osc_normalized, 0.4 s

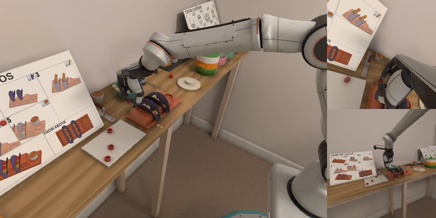R 761 -67 947, -3 1 -100, 86 -50 -3, 4, tips 25 47 154, 26 81 157, 9 63 92, -14 59 82, -31 58 74. Base. Camera 425 604 1491, 23 -76 -60, -93 -35 9

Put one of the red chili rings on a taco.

[-0.207, -0.261, 0.023, 0.007, 0.024, 0.349, 1.00, 0.000, 0.000, 0.000, 0.000, 0.000, 0.000, 0.000, 0.000, 0.000, 0.000, 0.000, 0.000, 0.000, 0.000, 0.000, 0.000, 0.000, 0.000]
